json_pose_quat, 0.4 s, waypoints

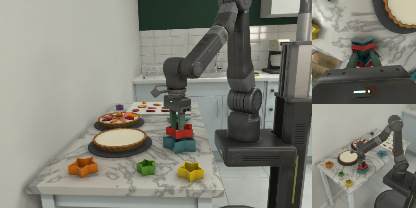R 373 228 81, 0 0 -100, 55 -83 0, 38. Base. Camera 401 1104 381, 5 -97 -23, -100 -5 -4
{"arm": {"position": [0.373, 0.228, 0.081], "rotation": [0.001, 0.957, 0.289, -0.001], "gripper": 0.038}, "base": [0.000, 0.000, 0.000]}

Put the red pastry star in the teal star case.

{"arm": {"position": [0.374, 0.230, 0.068], "gripper": 0.041}}
